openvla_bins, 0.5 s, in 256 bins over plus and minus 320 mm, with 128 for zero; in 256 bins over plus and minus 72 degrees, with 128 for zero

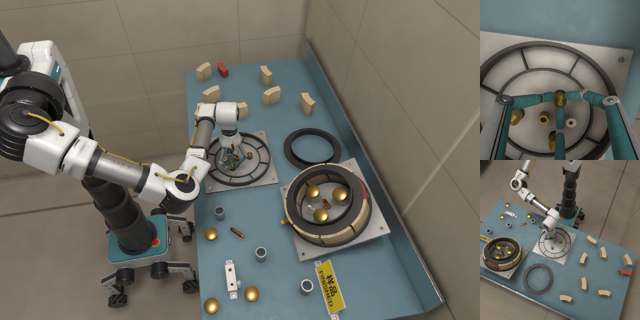R -32 21 1327, 4 63 78, -97 -17 18, 18, tips 0 -15 199, 13 8 199, -13 8 199. Base. Camera 1086, -4 -62 -78

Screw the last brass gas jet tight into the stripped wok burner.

128 128 128 132 192 208 5 128 128 128 128 128 128 128 128 128 128 128 128
